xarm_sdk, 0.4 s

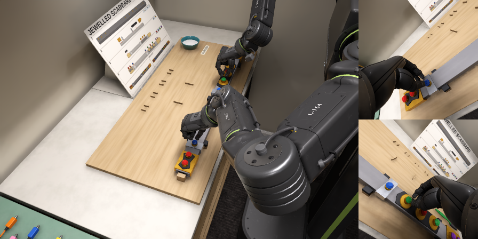R 422 -116 85, 0 0 -100, 100 1 0, 3, tips 13 31 105, 20 48 106, 5 46 105, -8 34 55, -18 33 50. L 422 227 92, -1 0 -100, -100 -1 1, 4, tips 13 -31 105, 20 -47 106, 6 -48 105, -8 -34 56, -18 -32 50. Base. Camera 237 763 744, 28 -64 -71, -93 -37 -3
right.set_servo_cartesian([421.9, -115.6, 85.4, 179.7, 0.1, 90.8])
right.set_gripper_position(35)
right.move_thumb(13.2, 31.1, 105.1)
right.move_index(19.6, 47.7, 105.6)
right.move_middle(5.2, 46.4, 104.8)
right.move_ring(-8.5, 33.7, 55.4)
right.move_little(-17.9, 32.8, 50.1)
left.set_servo_cartesian([421.5, 227.1, 92.2, 179.7, -0.2, -89.5])
left.set_gripper_position(42)
left.move_thumb(12.9, -30.9, 104.7)
left.move_index(20.0, -47.2, 105.7)
left.move_middle(5.6, -47.8, 105.1)
left.move_ring(-8.2, -33.7, 55.9)
left.move_little(-17.8, -32.3, 50.0)
base.move(0.0, 0.0, 0.0)

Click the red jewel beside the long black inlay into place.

right.set_servo_cartesian([419.6, -160.0, 93.9, 179.7, 0.1, 90.8])
right.move_thumb(12.4, 31.3, 104.6)
right.move_index(19.6, 48.2, 105.1)
right.move_middle(5.2, 47.4, 104.8)
right.move_ring(-8.5, 33.9, 56.0)
right.move_little(-17.6, 32.9, 50.7)
left.set_servo_cartesian([420.1, 226.2, 93.4, 179.8, -0.2, -89.5])
left.set_gripper_position(36)
left.move_thumb(12.9, -31.0, 104.7)
left.move_index(20.5, -47.4, 105.0)
left.move_middle(5.5, -47.9, 105.1)
left.move_ring(-8.2, -33.8, 56.0)
left.move_little(-17.6, -32.2, 49.9)
base.move(-0.1, -0.1, 0.0)
